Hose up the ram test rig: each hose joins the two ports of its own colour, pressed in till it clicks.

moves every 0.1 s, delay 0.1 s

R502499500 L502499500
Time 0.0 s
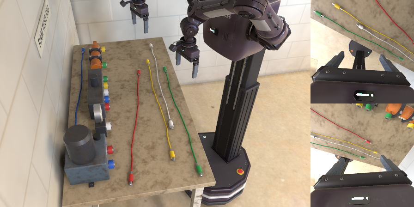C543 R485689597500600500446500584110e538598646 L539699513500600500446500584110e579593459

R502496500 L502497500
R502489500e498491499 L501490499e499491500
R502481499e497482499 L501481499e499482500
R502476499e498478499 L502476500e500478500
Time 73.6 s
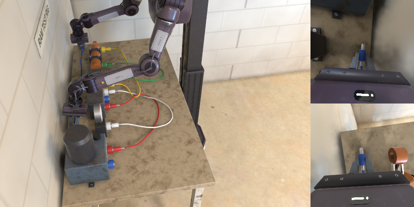C543 R379765674492595530599504513018e469692674 L402764487482593467403477488019e499695522

R501450498498499517500 L503448503498499512500
R500448498498499517500 L503447502498499511500
R501447498498499516500 L506448502498499510500
R503447499498499515500 L509449502499499510500
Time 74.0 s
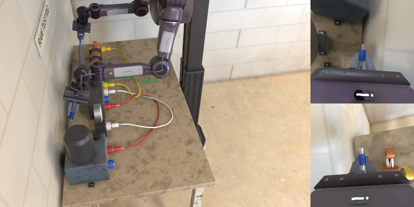C543 R379743674468591527595529514018e483696681 L403740488466587464409460488019e510698522

R505448500498499513500 L513449503499499509500
R507447501498500512500 L515449503499499508500
R508448501498500512500 L516451502499499507500
R508451501498499511500 L516453503499499506500
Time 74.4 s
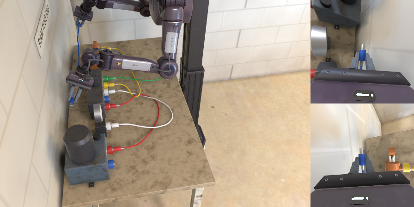C543 R382719674450583524586548513018e493698683 L409718489456581462416448487019e518700523

R506459501499499509500 L514460502499499506500
R505469500499500506500 L511471501499499504500
R503483500500500503500 L505484501500500502500
hold
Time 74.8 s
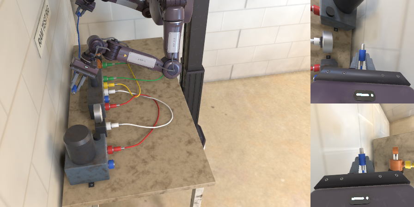C543 R384703674440577521580559513018e496700681 L414703490450577461420442487019e522700524

R500499501
hold
L502499500
hold
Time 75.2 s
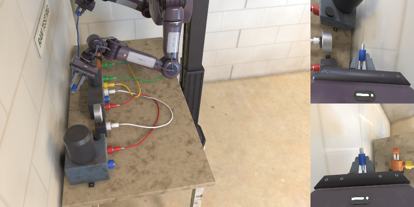C543 R384703674440577522580559514018e496699681 L414702490450577461420442487019e521700524

R503499500
R503499500
hold
hold
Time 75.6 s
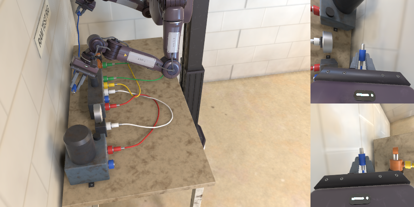C543 R384703674440577522580559514018e497699681 L414702490450577461420442487019e522700525

hold
B497505500
B492513500
B485522500
B479531501
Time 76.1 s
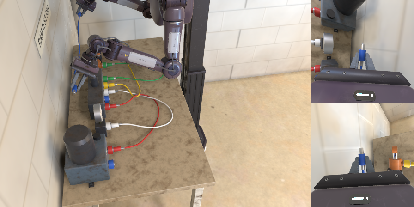C543 R386704672440577521580558513018e499700679 L416702488450577461420442488019e523700522

B474539501
B470545501
B467549501
B465552501
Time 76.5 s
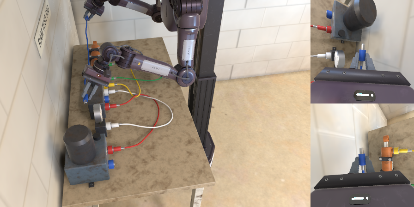C543 R402703654440577522580559514018e512699665 L432702471450577461420442487019e537701508

B464553501
B464553501
B465552501
B468549500
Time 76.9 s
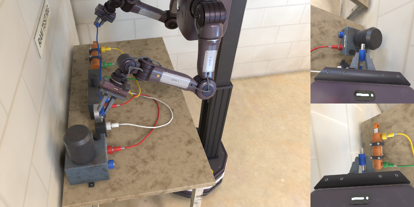C543 R421703633440577521580559514018e531700644 L452702449450577461420442487019e557700487

B471544500
B474538501
B479531501
B485523500
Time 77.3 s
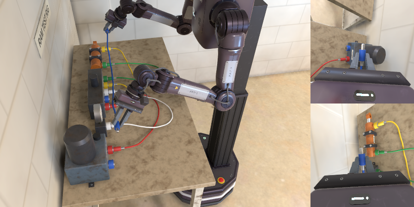C543 R436702615440577522580559514018e547699626 L468702432450577461420442486019e573700469

B490515500
hold
hold
R500500503
